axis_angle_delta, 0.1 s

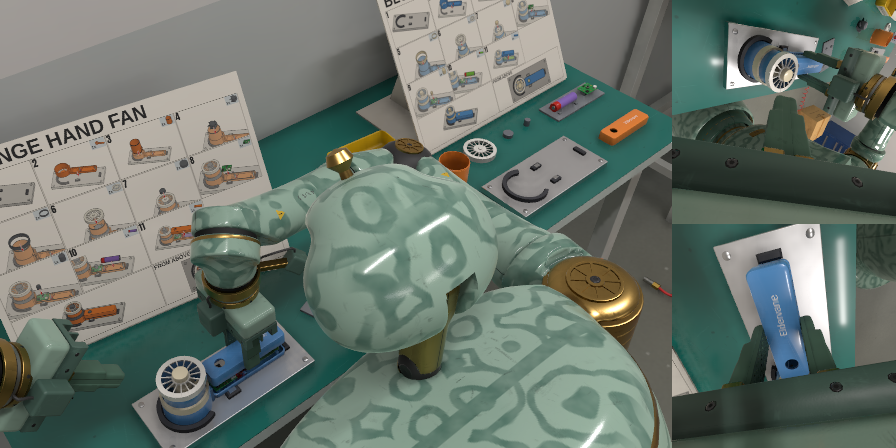R 444 24 57, 0 0 -100, -100 -1 0, 33. L 441 194 156, 1 -71 -70, 0 -70 71, 0. Base. Camera -75 292 848, 55 -46 -70, -63 -77 0

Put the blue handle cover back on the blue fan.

right position: 0.1 0.2 -1.1; rotation: 0.66 -0.67 -0.35 0.1; gripper: 0.0
left position: 0.0 0.0 0.0; gripper: 0.0
base: 0.0 0.0 0.0
